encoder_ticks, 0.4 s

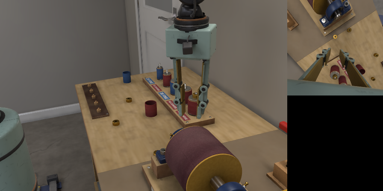R joints 112 31 110 1 39 -72, -230 -651 908, 1 0 -100, 65 76 0, 41. Torso joints 19. Base. Camera -930 -314 1300, 88 -24 -41, -29 -95 -6
3322,2396,3304,2056,2492,1230,41,19,0,0,2048

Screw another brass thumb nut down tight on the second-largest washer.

3344,2398,3315,2051,2478,1022,41,19,0,0,2048
